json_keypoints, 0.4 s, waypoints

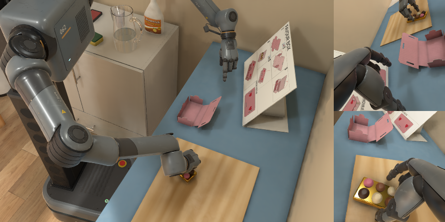R 536 -138 37, -23 12 -97, 60 80 -4, 46, tips 17 4 124, 27 89 125, 6 44 75, -13 40 66. L 612 313 144, 3 -7 -100, -38 92 -8, 61, tips 17 7 123, 28 -99 125, 6 -44 75, -13 -40 66. Base. Camera 658 -809 1136, -17 63 -76, 96 26 0
{"right": {"points": [563.4, -152.8, 153.0, 515.8, -164.7, 38.7, 555.7, -112.0, 35.7], "thumb": [16.9, 3.6, 123.5], "index": [27.4, 88.9, 124.7], "middle": [5.6, 43.7, 74.8], "ring": [-13.1, 40.2, 66.4]}, "left": {"points": [608.3, 321.4, 263.5, 597.1, 350.5, 140.7, 627.9, 275.5, 147.0], "thumb": [16.6, 6.6, 123.4], "index": [28.3, -98.6, 125.2], "middle": [5.6, -43.9, 74.7], "ring": [-13.1, -40.3, 66.4]}, "base": [0.0, 0.0, 0.000]}

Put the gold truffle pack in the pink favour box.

{"right": {"points": [562.7, -152.4, 138.2, 515.2, -164.2, 23.7, 555.1, -111.7, 20.8], "thumb": [16.8, 4.0, 123.6], "index": [27.5, 88.4, 124.7], "middle": [5.6, 43.8, 74.5], "ring": [-13.3, 40.4, 66.2]}, "left": {"points": [608.2, 321.5, 263.5, 597.0, 350.3, 140.7, 627.7, 275.7, 147.1], "thumb": [16.7, 6.7, 123.4], "index": [28.2, -98.7, 124.3], "middle": [5.6, -43.9, 74.6], "ring": [-13.2, -40.3, 66.8]}}
